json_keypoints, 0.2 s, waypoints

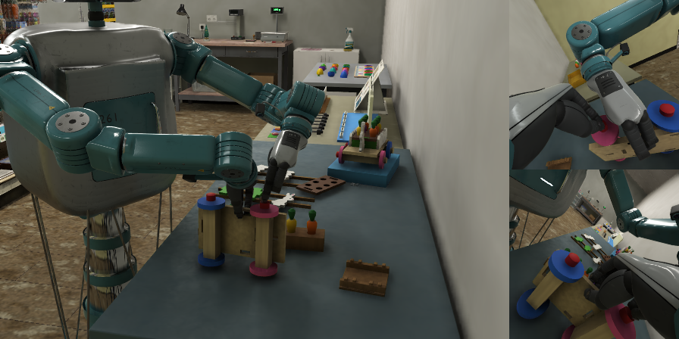R 477 39 975, -13 16 -98, -48 85 21, 3, tips 18 42 122, 23 61 126, 6 57 124. L 540 46 1028, -21 -25 -94, -62 78 -7, 0, tips 15 -40 124, 17 -50 125, 6 -43 70. Base. Camera 1151 -682 1403, -63 71 -32, 75 66 0
{"right": {"points": [492.4, 19.1, 1092.7, 482.7, 29.1, 972.9, 471.8, 48.6, 977.6], "thumb": [18.0, 41.5, 121.7], "index": [23.4, 61.3, 125.5], "middle": [6.1, 57.4, 123.9]}, "left": {"points": [564.5, 76.9, 1141.5, 533.6, 54.2, 1027.4, 546.0, 38.6, 1028.8], "thumb": [15.5, -39.5, 124.5], "index": [16.7, -50.4, 125.3], "middle": [6.2, -43.4, 69.5]}, "base": [0.0, 0.0, 0.000]}

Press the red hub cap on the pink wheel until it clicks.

{"right": {"points": [491.9, 18.9, 1092.0, 481.6, 30.1, 972.6, 472.2, 47.2, 976.7], "thumb": [20.7, 66.3, 108.6], "index": [20.6, 45.3, 119.5], "middle": [5.3, 46.4, 117.9]}, "left": {"points": [561.8, 95.3, 1171.8, 530.2, 73.1, 1057.8, 542.7, 57.5, 1059.1], "thumb": [16.1, -48.3, 121.4], "index": [18.7, -40.9, 122.3]}, "base": [0.0, 0.1, 0.000]}
